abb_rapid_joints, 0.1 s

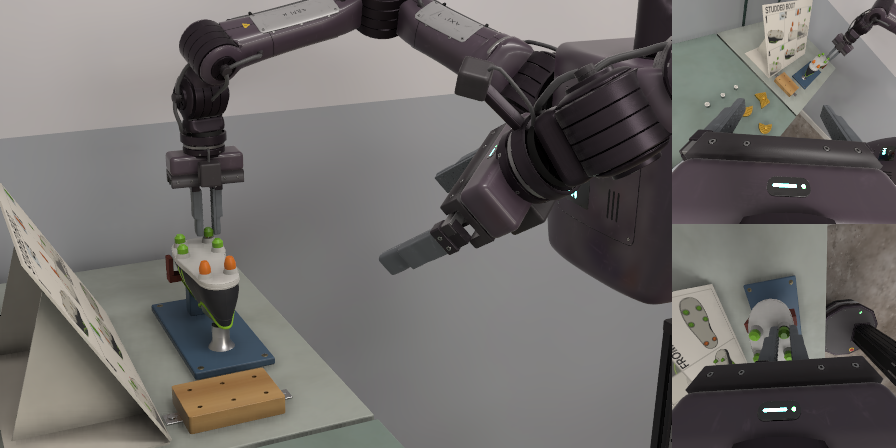R joints 132 54 -146 79 -75 26 -163, 512 -465 154, 0 0 -100, -100 2 0, 15. L joints 65 82 -29 119 -66 36 -72, 457 204 376, 36 -75 -55, -72 -60 36, 110. Torso joints 725. Base. Camera 808 945 656, -32 -89 -33, -94 34 -1
T_ROB_R: MoveAbsJ [132.3,54.2,-146.1,78.6,-74.9,26.5,-162.8], vmax, fine, tool0;
T_ROB_R: g_MoveTo 15.4;
T_ROB_L: MoveAbsJ [65.0,82.2,-28.9,118.6,-65.6,35.6,-72.2], vmax, fine, tool0;
T_ROB_L: g_MoveTo 110.0;
Set_torso [724.8];
Set_base [0.0,0.0,0.0];

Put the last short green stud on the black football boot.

T_ROB_R: MoveAbsJ [131.9,54.2,-146.1,78.6,-74.6,26.4,-162.6], vmax, fine, tool0;
T_ROB_R: g_MoveTo 0.5;
T_ROB_L: MoveAbsJ [65.0,82.1,-28.9,118.5,-65.6,35.5,-72.2], vmax, fine, tool0;
